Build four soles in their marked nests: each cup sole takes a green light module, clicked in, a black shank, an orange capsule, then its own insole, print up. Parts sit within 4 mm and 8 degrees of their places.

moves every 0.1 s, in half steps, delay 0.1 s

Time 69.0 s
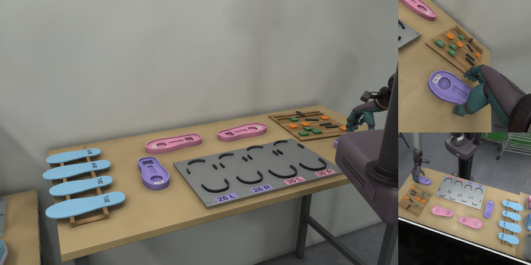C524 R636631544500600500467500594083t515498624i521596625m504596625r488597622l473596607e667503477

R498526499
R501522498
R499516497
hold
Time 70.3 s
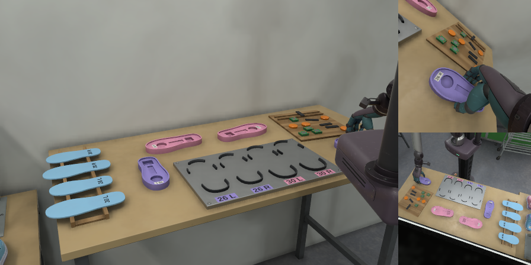C524 R636635544500600500467500594066t515507624i521588625m504588625r488589622l473586610e666506481

Rm500499500r500495500l500496500
Rt500506500i500497500r500496500l500499500
Rt500512499i500495500m500499500
R501496498t501514499i500494500m500497500r500499500
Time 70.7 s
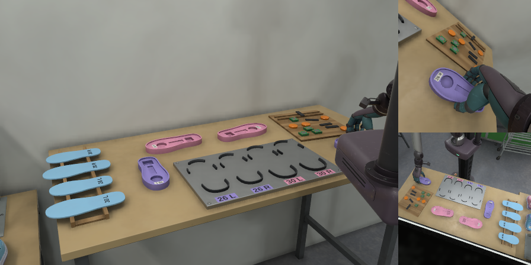C524 R636635544500600500467500594064t515507625i521588625m504586625r488583622l473582610e666506481

R501476498t500512499i500494500
R495452497t500512499i500492500m500496500r500498500l500499500
R472432485500508500500m500495499
R442428473500518500500i500492500
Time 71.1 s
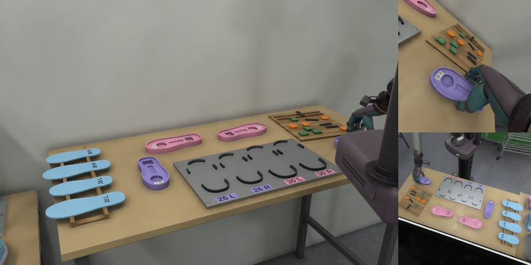C524 R636633544500600500467500594060t516511624i521587625m504585625r488583622l473583610e666504479

R411444458498530499500r500498500e334414499
R393464453500540500500e312430507
R386482447501546498500e315452506
R385492444501548498500t500512499i500493500m500496500r500498500l500498500e327470499
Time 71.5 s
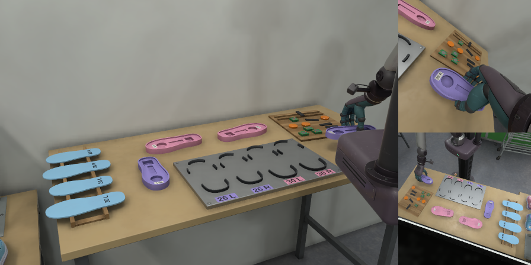C524 R625624539499600500479500598058t515512624i521585625m504583625r488582622l473582610e646492478

R383496439501550498500e331480488
R383498439498550499500e331488476
R380500439498550499500e335494465
R378500440500550500500r500497500e349500456
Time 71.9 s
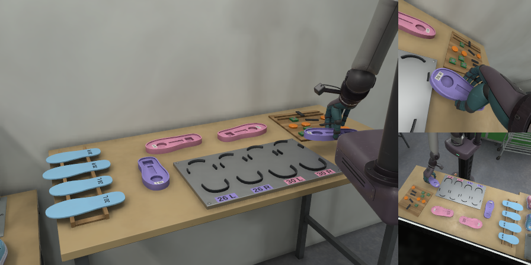C524 R606623530500600500506500600056t515513624i521584625m504583625r487582622l473581610e618487477

R378498440500550500500e374506456
R379498438500550500500e399512463
R380500437498550499500
R380502437497550501500
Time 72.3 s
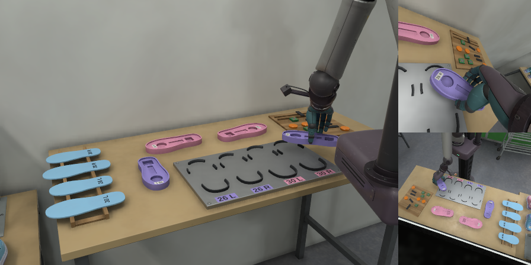C524 R586622522500600501533499594055t515513624i521584626m504582625r487581622l473581610e597488470

R378502436497550501500
R380500437499550502500t499512499i500493500m500496500r500497499l500499500
R380500437499550502500
R380500437499550502500
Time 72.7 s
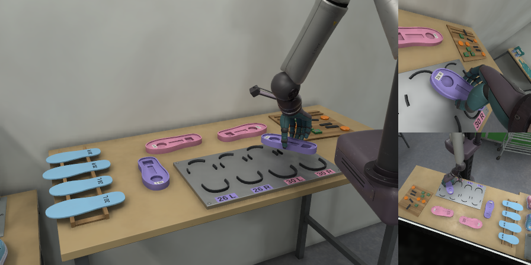C524 R566623512500600501558499582054t515514624i521583626m504582625r487580622l473580610e586492469

R380500437497548501500
R380500439498548499500e428554497
R382504440498548499500e425560496
R389510444500546500500
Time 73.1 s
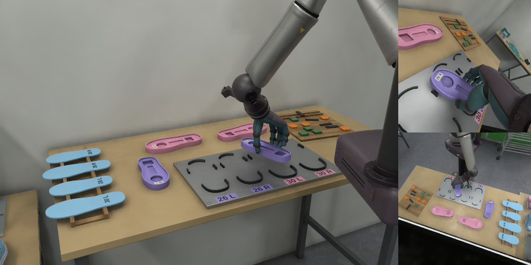C524 R546623503500600500578500563053t515514624i521583626m504581625r487580621l473580610e575499470

R415522456500538500500
R446532470499528502500
R475530487
R491524495
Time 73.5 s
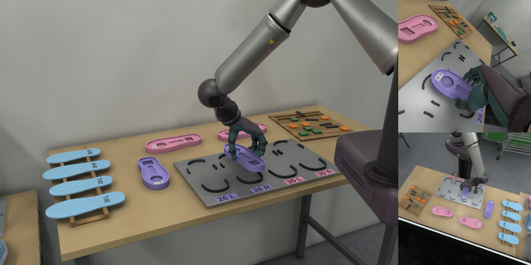C524 R531626495501600500590499543053t515514624i521582626m504581625r487580621l473580610e565509469

hold
R501506498
hold
hold
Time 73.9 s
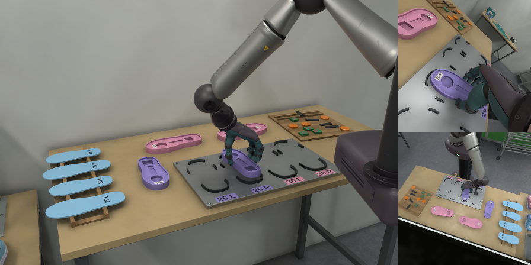C524 R529629495500600500591500541052t515514624i521582626m504581625r487580621l473580610e563512470

hold
hold
hold
R504498497
R505498498
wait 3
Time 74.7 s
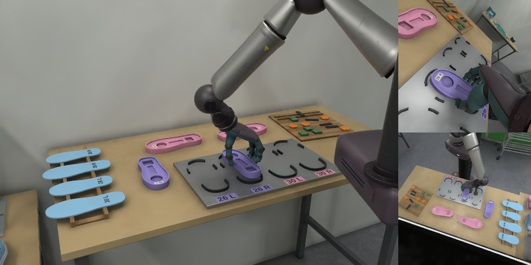C524 R529629495500600500591500541052t515514624i521582626m504581625r487580621l473580610e563512470

hold
R500498500500502500500
R499500502
hold
R499502502
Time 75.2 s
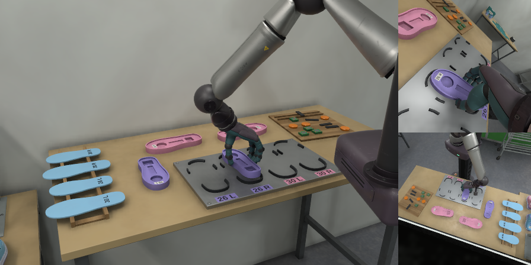C524 R529629495500600499592500540052t515514624i521582626m504581625r487580621l473580610e563512470

R500508500
R501514498
R501516498
R501512498t500508499i500496499m500498499r501499500
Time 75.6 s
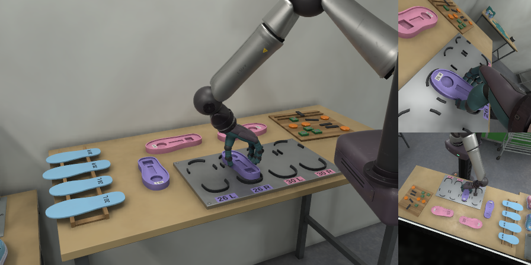C524 R529631495500600499592500540052t515514624i521582626m504581625r487580621l473580610e562513471

Rt500503500i500499500m500499500r500499500
Rt500499500i500501500m500501500r500501500l500501500
Rt500497500i500503500m500503500r500503500l500504500
Rt500495500i500505500m500505500r500505500l500506500
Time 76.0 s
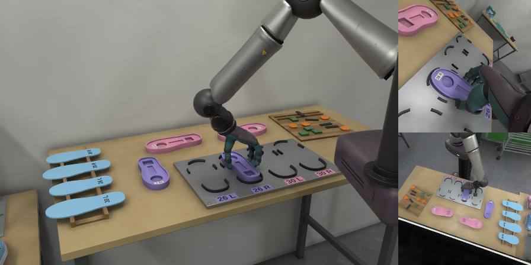C524 R529632495500600499592500540055t515512624i521584626m504582625r487581621l473580610e562514471

Rt500487500i500511500m500510500r500512500l501509499
Rt500490500i500507500r500510500
Ri500502500l500504499
R503496499t500494500i500505500m500507500r500507500l499508497
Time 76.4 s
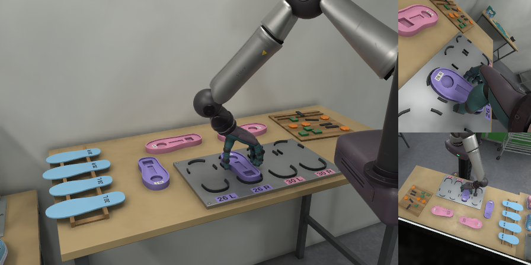C524 R529632495500600499592500540076t515501625i521593626m504592625r487592621l473590609e562514471

R504476502t500491500i500509500m500510500r500509500l499511495
R504458509502496501500m500508500r500508500
R505452528502484501500l500504498
R505460549500468500500l500501500e523470496
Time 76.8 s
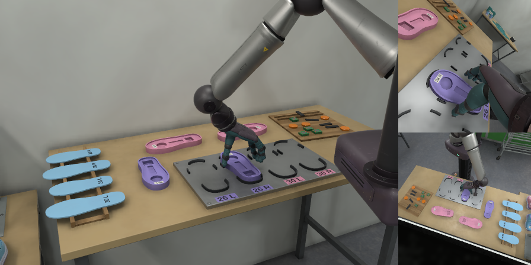C524 R529629496500600500591500541094t515492624i521602626m504601626r487601622l472601604e563513471

R508474566500454500500
R507484575500448500500
R509492575500448500500
R509496575501448498500
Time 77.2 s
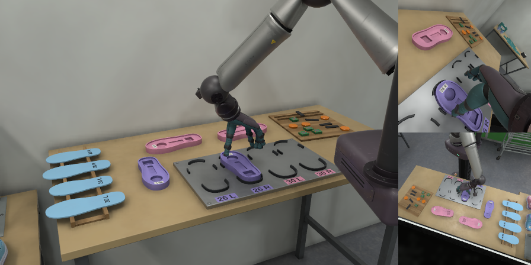C524 R530625507500600499579501561094t515492624i521602626m504602625r487602622l472600604e567508471

R509498575502448501500
R508498577502446501500
R509498575502446501500
R508496577502446501500
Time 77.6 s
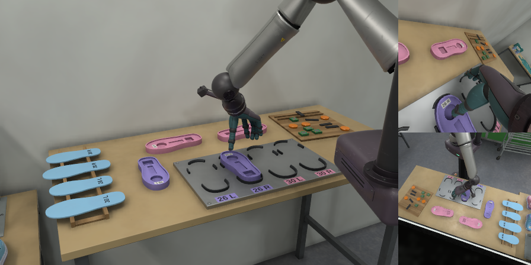C524 R531625519500600500558500582094t515492624i521602626m504602625r487602622l472600604e571506474

R509496575502448501500
R508498577500448500500
R509498575500448500500e530498525
R508498577500448500500
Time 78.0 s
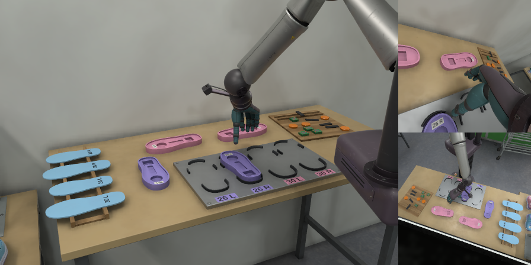C524 R532625532500600500531500595094t515492624i521602626m504602625r487602622l472600605e577505478

R509498575502448501500
R508498577502448501500
R509498575502448501500
R509498575501448503500
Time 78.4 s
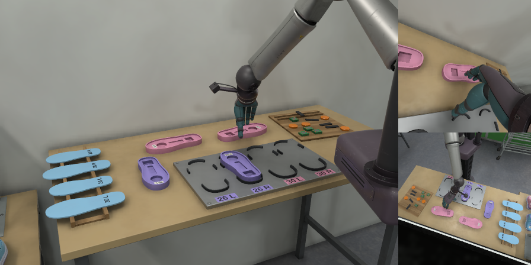C524 R533625545501600500502500600094t515492624i521602626m504602625r487602622l472600605e582505483

R508498577501448503500
R511500576499446502500
R509506575500448500500
R509510571502450501500
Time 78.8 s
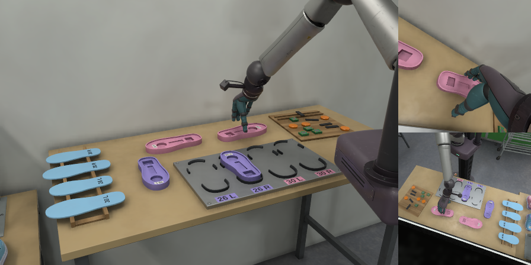C524 R534625557500600499473501596094t515492624i521602626m504602625r487602622l472600605e590508491

R506518551502460501500
R505522532502470501500
R504522514
R503518504
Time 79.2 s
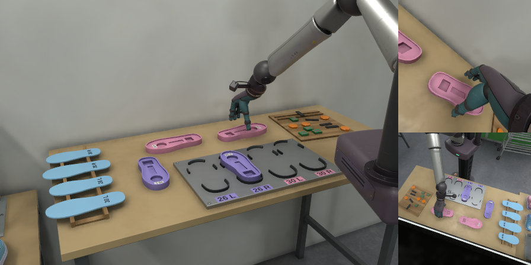C524 R535628566500600500453501588094t515492624i521602626m504602625r487602622l472600605e601516500

R503512499
hold
hold
hold
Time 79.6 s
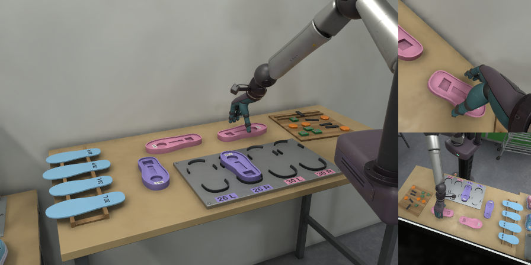C524 R535630566500600500451500587094t515492624i521602626m504602625r487602622l472600605e601518501

hold
R501506498
R502514496
R502522496
R504524497e481514501
R503522499e482512499
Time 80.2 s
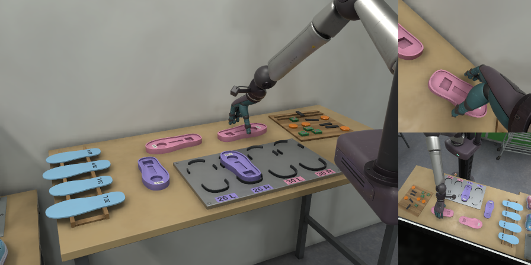C524 R535632566500600500451500587094t515492624i521602626m504602625r487602622l472600605e600519502

R503514499
R501508498
hold
hold
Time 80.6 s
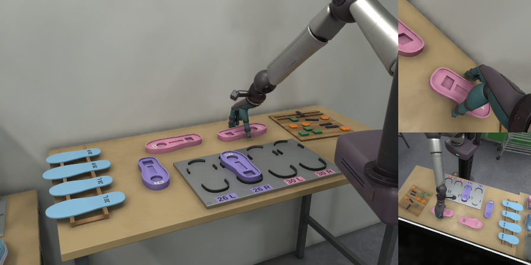C524 R535635566500600500451500587094t515492624i521602626m504602625r487602622l472600605e598520502

Rt500505500i500498500m500495500r500495500l500496502
hold
Rt500504500i500496500m500495500r500495500l500496502
Rt500504500i500496500m500495500r500495500l500496502
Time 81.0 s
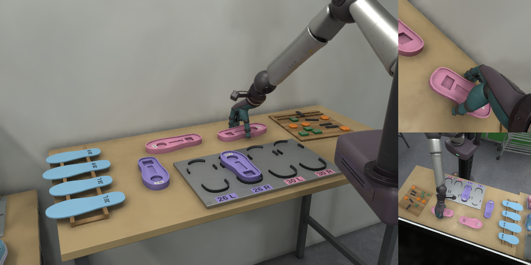C524 R535636566500600500451500587087t515497625i521599626m504598625r487598622l472597606e597521502

Rt500504500m500495500r500495500l500496502
Rt500504500i500497500m500495500r500495500l500496502
Rt500504500i500497500m500495500r500495500l500495501
Rt500504500i500497500m500495500r500495500l500495501
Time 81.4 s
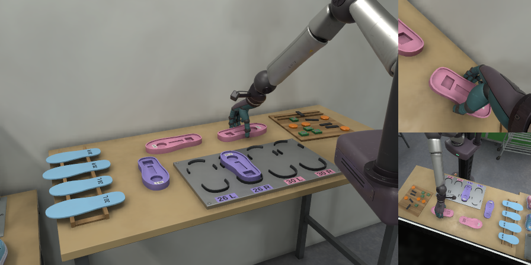C524 R535636566500600500451500587077t515501625i521595626m504592625r488592621l472592608e597521502

Rt500504500i500497500m500495500r500500501l500494500
Rt500499500i500497500m500495500r500501500l500494500
Ri500497500m500500499l500495500
Ri500497500m500501500l500495500
Ri500497500r500501500l500494500
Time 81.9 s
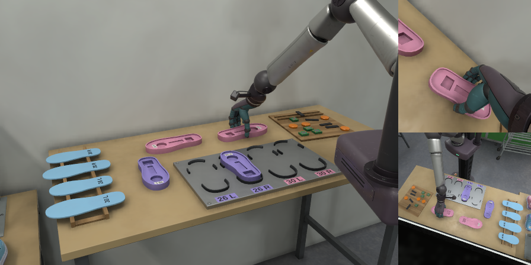C524 R535636566500600500451500587071t515502625i521590626m504587625r487590622l472582609e597521502

Ri500497500l500495500
Ri500497500l500495500
Ri500497500l500495500
Ri500497500l500495500
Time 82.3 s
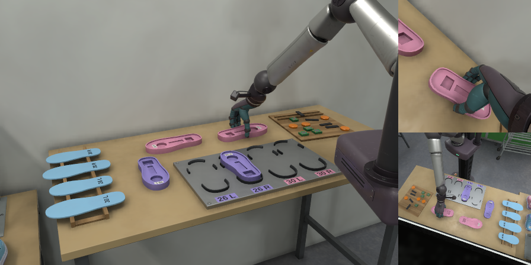C524 R535636566500600500451500587070t515502625i521586626m504588626r487591622l472575609e597521502

Rt500499500i500497500l500495500
Rt500503500i501500500m500499500l500512500
Rt500508501i500498500m500498500r500499500
Rt500512500i500496499m500497499
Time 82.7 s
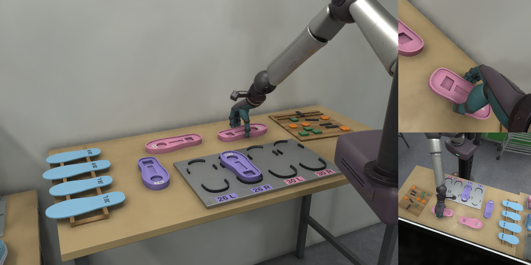C524 R535636566500600500451500587069t515502625i521585626m504588626r487591622l472573610e597521502

hold
R501494498t500510500i500494500m500496500r500499500l501500500
R501474498t500510500i500492500m500494500l500498500
R503450495502498501500r500499500
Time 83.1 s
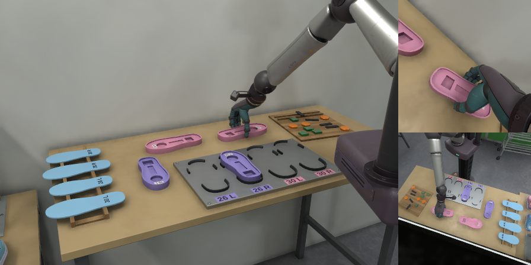C524 R535636566500600500451500587065t515506625i521585625m504587625r487590622l472584609e597521502

R509432480503490504500i500492500r500498500l500498500
R515428460507480504500
R518442442508470507500t501511500e502426451
R522462430508460507500e454426429
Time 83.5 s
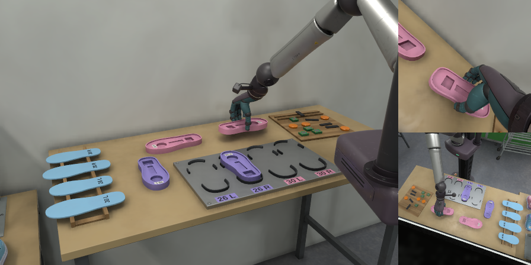C524 R536627564499600501447498585062t515506625i521582626m504585625r487588622l472581609e602514499

R524478427508456507500e439438428
R526486428507454508500i500493499m500495499r500498500l500499500
R528490428507454508500
R529492427507452508500
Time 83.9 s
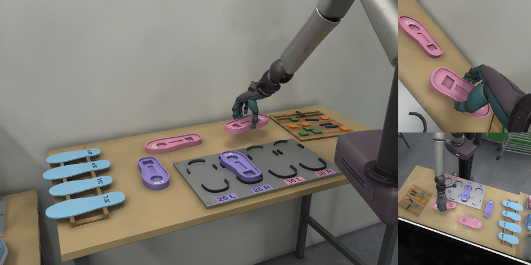C524 R539622553495600505429493570060t515508625i521582626m504584625r487588622l472581609e595503488

R527496426505452507500t500511499r500498500l500499500
R527496426503452506500
R526498428501452503500e535490503
R524498427501452503500e530490503
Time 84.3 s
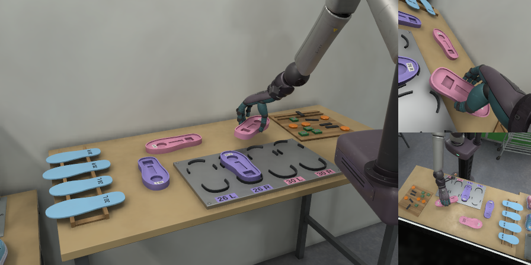C524 R543621542489599507414487549059t515508625i521581625m504583625r488585622l472580609e597500486

R524498427499452502500
R525498425498452499500
R524498427499452497500
R524500427497450496500t500511500i499491500m500494500r500498500l500497500
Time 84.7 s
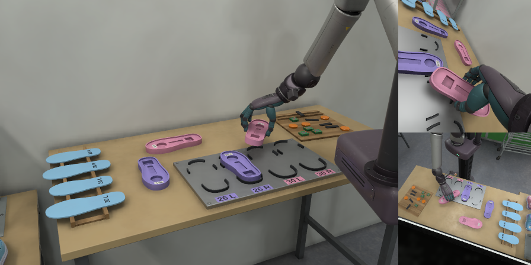C524 R546621530487599504404486525058t515509624i521581625m504583625r488585622l472580609e602498486

R524500427498450495500
R524502427499452493500
R524504427500452491500t501513499i500493499r500498500
R523506428500452491500
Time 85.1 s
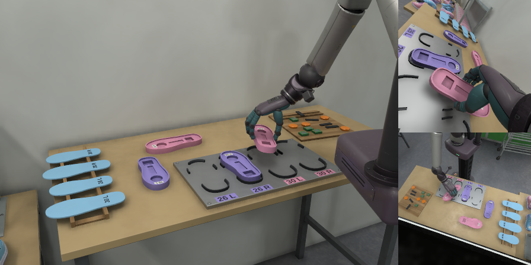C524 R550622518489599500401489497056t515509625i521579626m504581626r488584622l472577609e602496485

R522512430501452489500
R519518435501454489500e475502491
R513526450504462489500e471510495
R507530470504474489500e470516502
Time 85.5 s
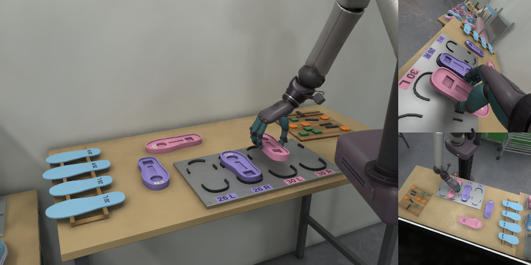C524 R553624507495600498404495471055t516510625i521579625m504581626r488583622l472577609e600496483

R505528487504486493500e476516507
R503522495e485514510
R501512498501498498500e493510508
R501504498t499511499m501496499r500498500e498506504
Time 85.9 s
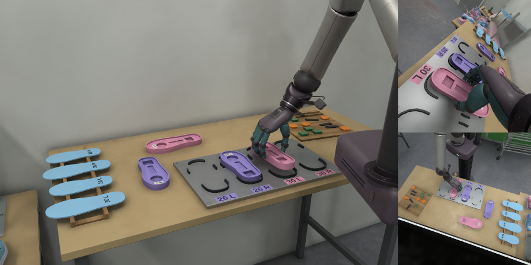C524 R554628504500600500408500460055t516510625i521579625m504581626r488583622l472577609e596498484

hold
hold
hold
R501504498500496500500
R501510498
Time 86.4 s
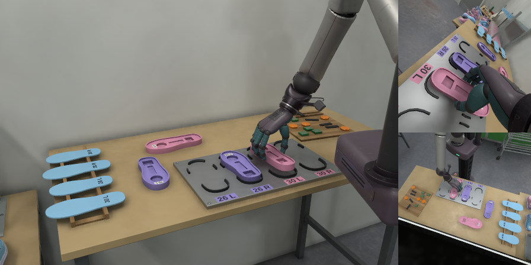C524 R554629504500600500408500460055t515510624i521578625m504581625r488582622l472577609e596498484

R501514498500496500500
R501516498
R503512499
R503510499t500508500i500495500m500498500
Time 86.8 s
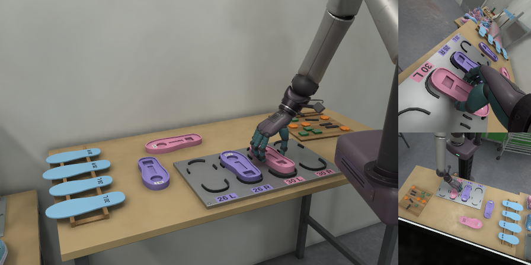C524 R554631504500600500409500458055t515510624i521578625m504581625r488582622l472577609e595500485

Rt500503500i500498500m500499500r500499500
Rt500499500i500501500m500501500r500501500l500501500
Rt500497500i500503500m500503500r500504500l500504500
Rt500496500i500505500m500505500r500506500l500506500
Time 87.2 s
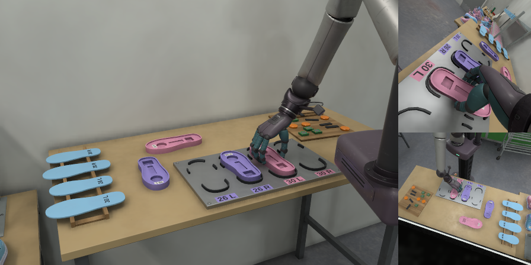C524 R554633504500600500409500458057t515508625i521579626m504581626r488583622l472577609e595501486

Rt500489500i500514500m500512500r500510500l501515499
Rt500491500i500512500m500510500
Rt500497500
R501494498t500499500i500504500m500504500r500504500l500505498
